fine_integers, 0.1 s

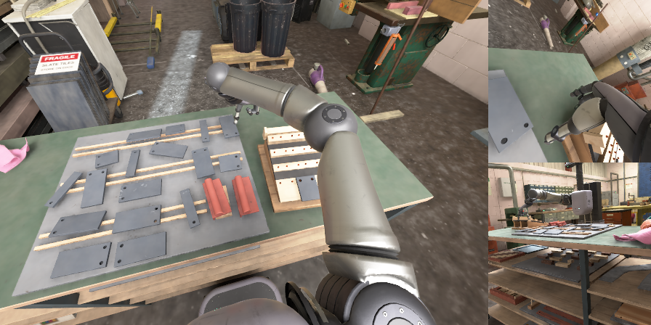R 627 -157 925, 2 1 -100, 32 -95 -1, 56, tips 12 -7 104, 12 85 105, 5 37 62, -9 34 56. Base. Head -14 53. Camera 124 -19 1346, 59 -15 -80, -25 -97 0
62716,-15747,92461,-30893,-5132,-367,5562,1237,-712,10427,1211,8535,10474,492,3685,6236,-852,3356,5555,0,0,0,-2484,9193

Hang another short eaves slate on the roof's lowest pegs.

63261,-15344,89029,-31275,-2801,59,5595,1267,-765,10405,1215,8551,10470,494,3710,6181,-850,3356,5565,-2,9,0,-2474,9192
